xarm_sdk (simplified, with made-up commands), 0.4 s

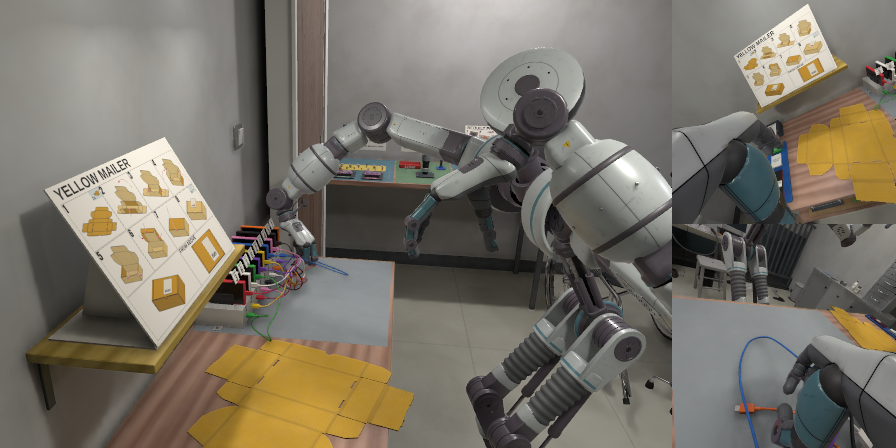R 678 -461 30, -9 -4 -100, -47 88 0, 6, tips 24 39 134, 26 77 136, 9 54 92. L 458 449 479, 0 0 -100, -100 0 0, 119, tips 21 14 152, 30 -130 154, 6 -130 154. Base. Camera 746 1272 825, -9 -93 -35, -100 9 2
right.set_servo_cartesian([678.2, -460.5, 29.7, 179.9, -5.6, -151.8])
right.set_gripper_position(43)
right.move_thumb(24.4, 39.2, 133.7)
right.move_index(26.4, 76.9, 135.6)
right.move_middle(9.0, 54.2, 92.3)
left.set_servo_cartesian([457.8, 448.9, 479.0, -180.0, 0.1, -89.7])
left.set_gripper_position(850)
left.move_thumb(21.4, 13.5, 151.9)
left.move_index(29.9, -129.6, 153.6)
left.move_middle(5.8, -130.1, 154.5)
base.move(0.0, 0.0, 0.0)

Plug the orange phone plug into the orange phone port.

right.set_servo_cartesian([677.5, -461.2, 19.7, 179.8, -5.6, -140.0])
right.move_thumb(23.9, 38.3, 133.6)
right.move_index(25.9, 77.7, 135.0)
right.move_middle(9.0, 54.3, 92.5)
left.set_servo_cartesian([457.9, 449.0, 478.9, -180.0, 0.1, -89.7])
